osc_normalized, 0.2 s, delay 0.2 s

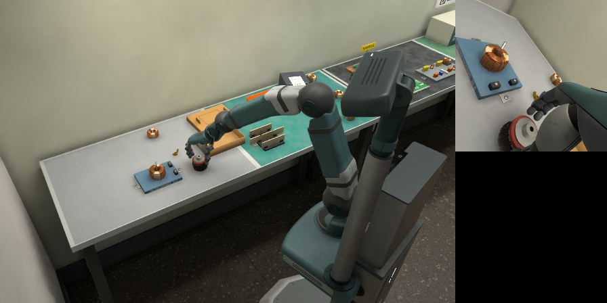R 597 106 870, 0 0 -100, 99 17 0, 59, tips 15 10 125, 21 84 125, 4 85 126. Base. Camera -267 864 1868, 52 -56 -64, -73 -69 0

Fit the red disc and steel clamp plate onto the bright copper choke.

[0.000, 0.000, 0.000, 0.000, 0.000, 0.000, -0.25, -0.001, 0.014, 0.000, 0.000, -0.016, 0.000, 0.000, -0.016, -0.001, 0.000, 0.000, 0.000]
